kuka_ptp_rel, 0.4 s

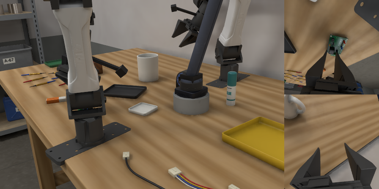R joints -31 -20 132 48 64 83, 329 -330 120, 50 21 -84, 84 -38 40, 75. L joints 32 -25 142 54 100 48, 197 211 38, 22 7 -97, -30 96 0, 27. Camera -465 604 319, 70 -63 -34, -68 -73 -5

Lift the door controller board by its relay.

L: PTP_REL {A1 -0.27, A2 0.47, A3 0.11, A4 -0.30, A5 0.13, A6 -0.32}
L: GRIP(23.6)
